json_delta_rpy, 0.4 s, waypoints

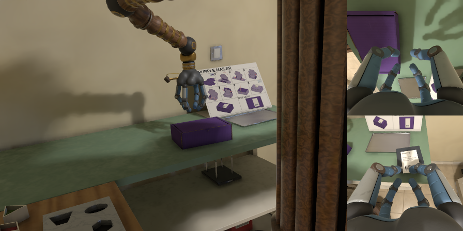R 535 -488 991, 79 20 -57, -26 -74 -62, 37, tips 0 -28 179, 28 0 179, 0 28 179, -28 0 178. L 750 70 984, 0 0 -100, 69 72 0, 47, tips 0 34 179, 33 0 179, 0 -33 179, -33 0 179. Base. Camera -524 498 1299, 94 -25 -25, -28 -96 -9

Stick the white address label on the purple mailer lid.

{"right": {"position": {"x": -14.0, "y": -37.9, "z": 0.1}, "rotation": {"roll": -2.6, "pitch": -3.8, "yaw": 6.3}, "thumb": {"thumb_x": 0.0, "thumb_y": 0.6, "thumb_z": -0.9}, "index": {"index_x": 0.5, "index_y": 0.0, "index_z": 0.2}, "middle": {"middle_x": 0.0, "middle_y": 0.3, "middle_z": 0.1}, "ring": {"ring_x": -0.3, "ring_y": 0.0, "ring_z": 0.1}}, "left": {"position": {"x": 0.7, "y": 0.4, "z": -0.6}, "thumb": {"thumb_x": 0.0, "thumb_y": 0.3, "thumb_z": 0.1}, "index": {"index_x": 0.4, "index_y": 0.0, "index_z": 0.1}, "middle": {"middle_x": 0.0, "middle_y": -0.4, "middle_z": 0.1}, "ring": {"ring_x": -0.3, "ring_y": 0.0, "ring_z": 0.1}}}
